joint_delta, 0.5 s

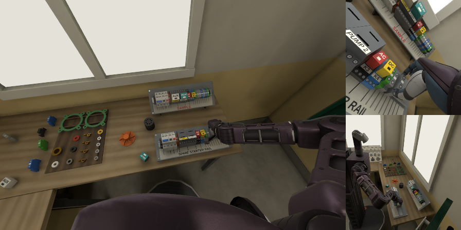R joints 76 51 -123 118 11 -57 87, 435 -175 70, 5 -15 -99, 97 26 1, 23, tips 12 13 105, 13 60 105, 5 38 53, -9 35 47, -18 35 43. Torso joints 715. Base. Camera 122 3 664, 56 5 -83, 8 -100 0

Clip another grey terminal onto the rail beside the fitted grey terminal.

R477488507482486503515485t501517497i502484496m500500500r500500500l500500500 B500500500
